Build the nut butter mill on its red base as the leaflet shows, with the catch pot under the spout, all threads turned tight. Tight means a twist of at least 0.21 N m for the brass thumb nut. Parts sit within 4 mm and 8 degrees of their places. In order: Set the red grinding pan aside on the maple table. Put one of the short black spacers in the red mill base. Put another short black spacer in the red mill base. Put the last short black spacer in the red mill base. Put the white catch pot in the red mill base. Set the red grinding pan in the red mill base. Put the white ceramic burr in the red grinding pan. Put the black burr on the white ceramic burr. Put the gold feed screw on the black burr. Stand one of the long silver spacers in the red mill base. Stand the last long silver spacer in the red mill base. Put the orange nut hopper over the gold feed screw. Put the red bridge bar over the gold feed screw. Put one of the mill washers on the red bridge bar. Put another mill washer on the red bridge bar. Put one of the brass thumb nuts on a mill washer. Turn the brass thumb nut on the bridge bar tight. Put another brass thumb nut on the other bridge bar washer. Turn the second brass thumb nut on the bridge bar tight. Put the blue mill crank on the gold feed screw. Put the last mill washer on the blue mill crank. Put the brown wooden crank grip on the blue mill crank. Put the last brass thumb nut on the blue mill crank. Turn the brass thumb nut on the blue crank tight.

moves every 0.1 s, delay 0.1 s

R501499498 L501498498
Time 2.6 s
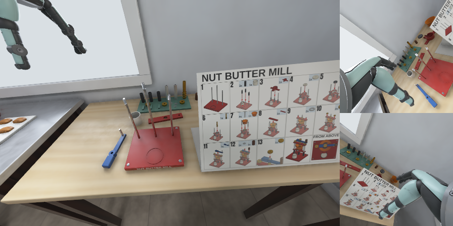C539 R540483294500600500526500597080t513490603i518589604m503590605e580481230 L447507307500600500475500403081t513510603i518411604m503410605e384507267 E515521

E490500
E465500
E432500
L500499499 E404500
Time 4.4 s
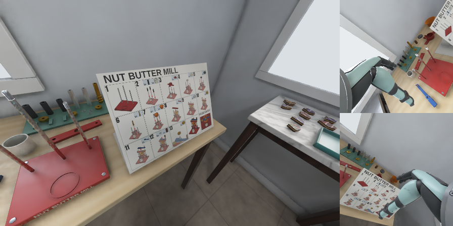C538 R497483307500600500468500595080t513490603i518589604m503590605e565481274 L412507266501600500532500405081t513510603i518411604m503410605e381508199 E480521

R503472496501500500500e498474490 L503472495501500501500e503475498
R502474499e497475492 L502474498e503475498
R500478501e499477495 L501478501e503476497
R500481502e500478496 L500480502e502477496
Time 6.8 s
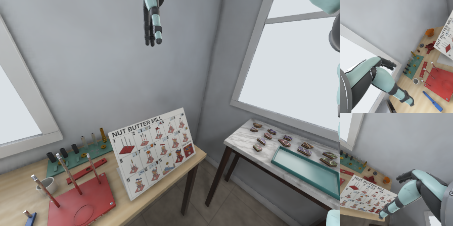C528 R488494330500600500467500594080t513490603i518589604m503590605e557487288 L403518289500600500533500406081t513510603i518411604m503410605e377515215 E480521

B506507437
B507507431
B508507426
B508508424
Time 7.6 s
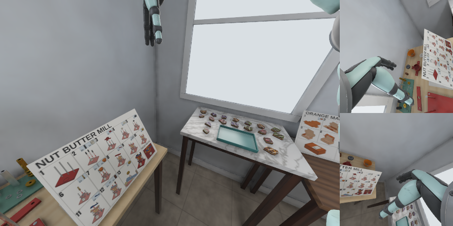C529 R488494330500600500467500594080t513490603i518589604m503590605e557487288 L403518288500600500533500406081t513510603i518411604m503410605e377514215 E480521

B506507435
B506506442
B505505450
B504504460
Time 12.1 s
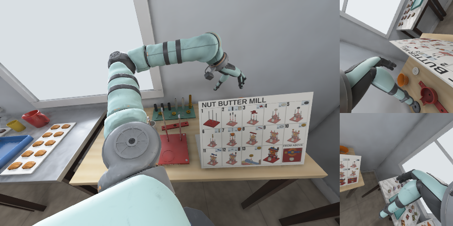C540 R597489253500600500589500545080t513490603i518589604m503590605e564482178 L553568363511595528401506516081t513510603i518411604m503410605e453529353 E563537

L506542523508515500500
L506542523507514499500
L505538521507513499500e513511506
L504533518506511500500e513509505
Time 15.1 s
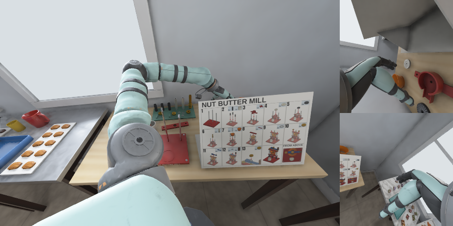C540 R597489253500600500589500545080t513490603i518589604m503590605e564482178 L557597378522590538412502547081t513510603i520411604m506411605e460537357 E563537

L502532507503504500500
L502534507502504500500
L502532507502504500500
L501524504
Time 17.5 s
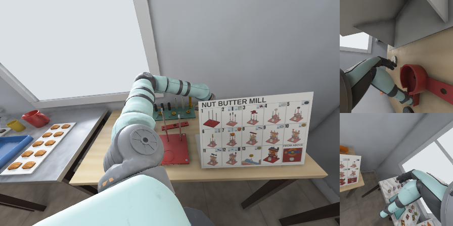C540 R597489253500600500589500545080t513490603i518589604m503590605e564482178 L559619383525588540416500553081t513509603i520412604m505411605e466549359 E563537

L499516499501500501500
L499517499
L499514499
L500507499
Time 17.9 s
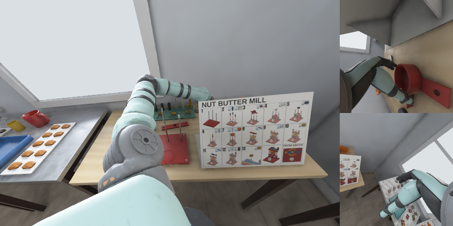C540 R597489253500600500589500545080t513490603i518589604m503590605e564482178 L559625383525588540415499553081t513509603i520412604m505411605e468553359 E563537

L500501498
hold
hold
hold
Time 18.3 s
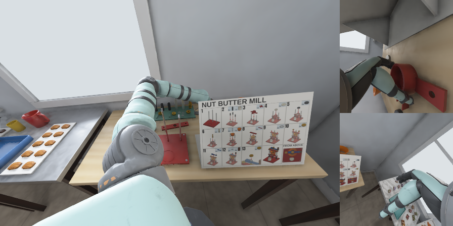C540 R597489253500600500589500545080t513490603i518589604m503590605e564482178 L559627383525588540416499554081t513509603i520412604m505411605e468554359 E563537

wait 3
Lt500493501i500505501m500503500
Lt500491501i500508501m500505500
Lt500492501i500508501m500505500
Lt500499500i500506500m500505500
Li501500500m500505500
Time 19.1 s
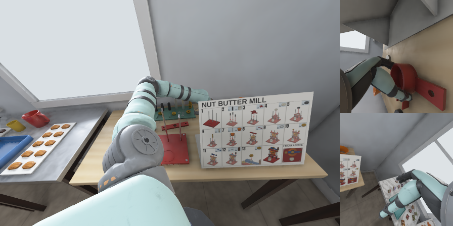C540 R597489253500600500589500545080t513490603i518589604m503590605e564482178 L559627383525588540416499553073t513503604i520418605m505416605e468554359 E563537

Li500499500m500505500
Lm500505500
Lt500493501i500504501m500502500
Lt500481501i500510501m500507500
Lt501471500i499514501m500512499
L499497499t501469499i499516501m500514499
L499492499t501469498i499517500m500515498
L500486498
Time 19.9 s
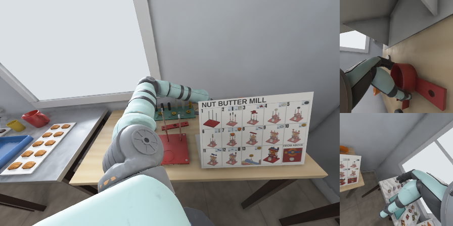C540 R597489253500600500589500545080t513490603i518589604m503590605e564482178 L559627383525588540416499554069t513501604i520419605m505420605e468554359 E563537

L500482498e501489500
L499480498
L499486498
hold
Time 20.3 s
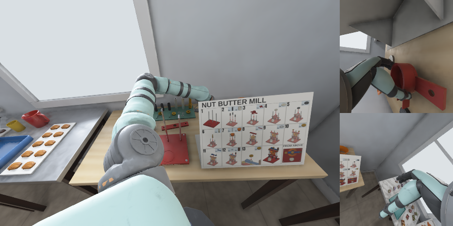C540 R597489253500600500589500545080t513490603i518589604m503590605e564482177 L559621383525588540416499554068t513501604i521419605m505420605e467550359 E563537

L500497499
hold
L498496499500499500500
L493493499500496500500
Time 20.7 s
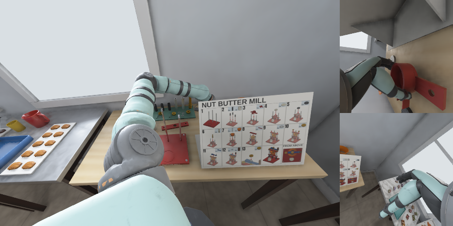C540 R597489253500600500589500545080t513490603i518589604m503590605e564482178 L559620383525588540415499553068t513501604i521419605m505420605e467549359 E563537

L486489499500493500500
L478484500500489500500
L472480501500485500500
L468478502500483500500
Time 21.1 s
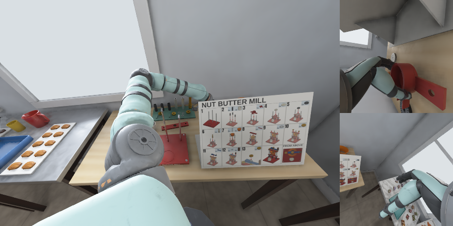C540 R597489253500600500589500545080t513490603i518589604m503590605e564482177 L553617384520588542410499544068t513501604i521419605m505420605e462544358 E563537

L466477502500482500500
L465477502500481500500
L465477503500481500500
L465478503500481500500
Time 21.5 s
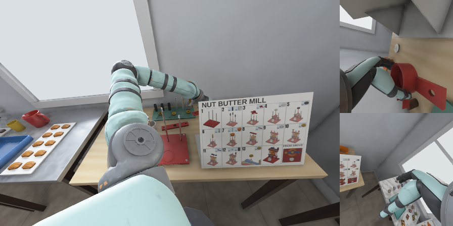C540 R597489253500600500589500545080t513490603i518589604m503590605e564482178 L536607386507588547401500515068t513501604i521419605m505420605e447532352 E563537

L465480503500481500500
L464482503500481500500
L463485503500481501500
L462489503500481501500
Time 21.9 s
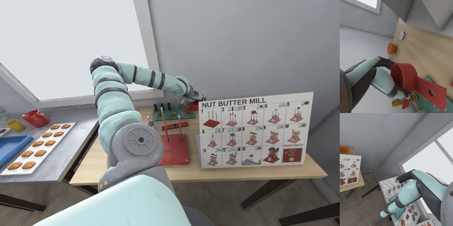C540 R597489253500600500589500545080t513490603i518589604m503590605e564482178 L520599388494588547401500487068t513501604i521419605m505420605e436527344 E563537

L461492504500481500500e481495485
L461494504500481500500
L460496504500481500500
L459498504500481500500
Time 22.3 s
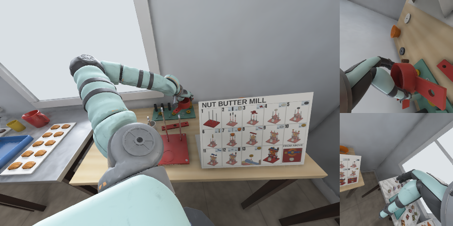C540 R597489253500600500589500545080t513490603i518589604m503590605e564482178 L505597390482588544407500462068t513501604i521419605m505420605e430525339 E563537

L460499504500481501500
L460499504500481501500
L460499504500481500500
L459499504500481500500
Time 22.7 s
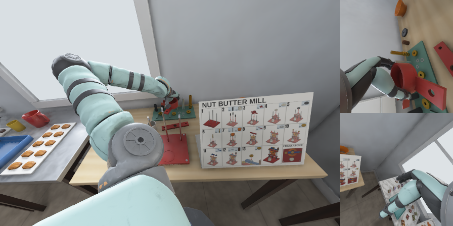C540 R597489253500600500589500545080t513490603i518589604m503590605e565483178 L487598393470588536422500437068t513501604i521419605m506420605e424522333 E563537

L459499504500482501500e492499490
L460501505500482501500
L461504504500481500500
L462507504500481500500
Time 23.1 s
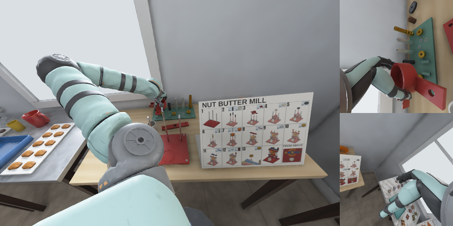C540 R597489253500600500589500545080t513490603i518589604m503590605e565483178 L469599395461588526443499418068t513501604i521419605m506420605e420521328 E563537

L462509504500481501500t501471498i497518501
L464511504500481501500
L464514504500481501500
L465517504501482500500e504507509
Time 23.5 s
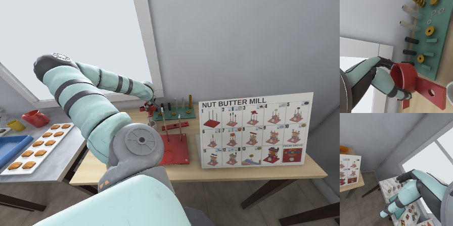C540 R597489253500600500589500545080t513490603i518589604m503590605e565483178 L452604397455588514469499405068t514501604i520419605m505420605e420520328 E563537

L465519504501482500500e505509511
L466520504500481500500e509508514
L466520504500481501500e511508515
L469519503500483501500
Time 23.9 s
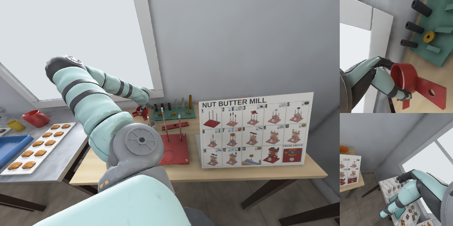C540 R597489253500600500589500546080t513490603i518589604m503590605e565483178 L436613399453588501497499400068t514501604i520419605m505421605e423523332 E563537

L474518502500486500500
L484516501500491500500
L492514500t499471499i499518501m501515499
L498507499501499500500
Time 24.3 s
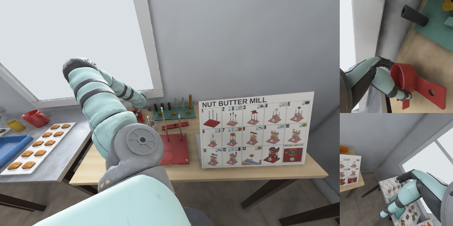C540 R597489253500600500589500545080t513490603i518589604m503590605e565482178 L425623401454588490518499402068t514501604i520419605m505421605e429526339 E563537

hold
L500498498
hold
hold
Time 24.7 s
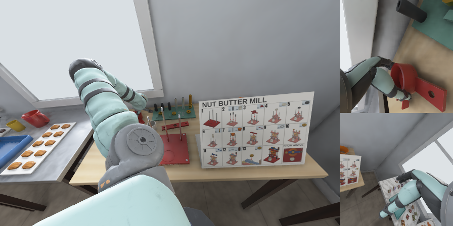C540 R597489253500600500589500545080t513490603i518589604m503590605e564482178 L424625401454588491519500402068t512501604i520420605m506421605e429527340 E563537

hold
L500499499t501470498i498517500
L500500499
L500501499
L500501499501499500500
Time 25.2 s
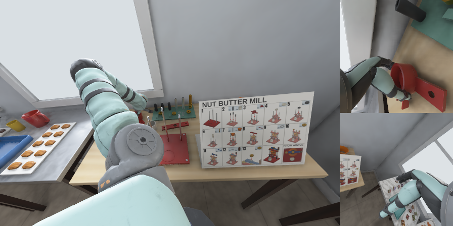C540 R597489253500600500589500545080t513490603i518589604m503590605e565482178 L424625401454588491519499402068t512501604i520420605m506421605e430527340 E563537

L500501499
L500501498
Lt502470499
hold
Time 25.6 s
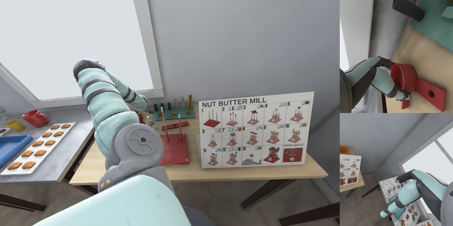C540 R597489253500600500589500545080t513490603i518589604m503590605e564482178 L425627401454588491520500402068t512501604i520420605m506421605e431528341 E563537

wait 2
L500499499t501485501i499509501m500508500
Lt500499500i500500501m500500501
Lt500501500i500499500m500499500
L499499499t500501500i500499500m500499500
Lt500501500i500498500m500498500
Lt500502500i500497500m500497500
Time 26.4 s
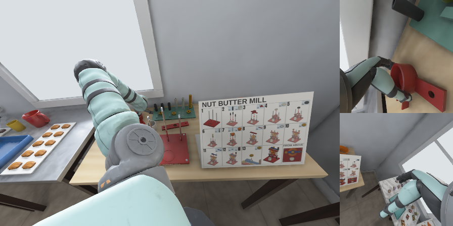C540 R597489253500600500589500545080t513490603i518589604m503590605e564482178 L425627401454588491520500402074t512504604i520417605m506419606e431528342 E563537

Lt501507499i500496500m500492500
Li500495499m500494499
Lt500503499
Lm500499500
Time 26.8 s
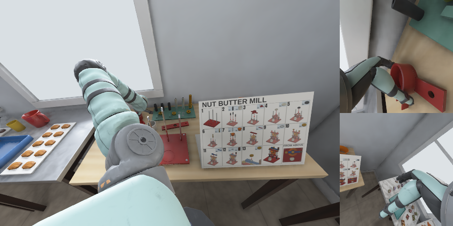C540 R597489253500600500589500545080t513490603i518589604m503590605e564482178 L424627401454588491520500402081t513510603i521412605m506412605e431528342 E563537

Lt500499500
Li499498499
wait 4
Li500496499
hold
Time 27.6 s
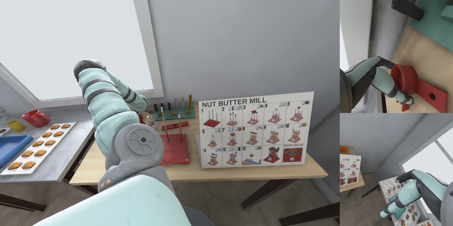C540 R597489253500600500589500545080t513490603i518589604m503590605e564482178 L424627401454588491520500402081t513509603i519413605m506411605e431528342 E563537

Li501498499
hold
Li500501501
hold
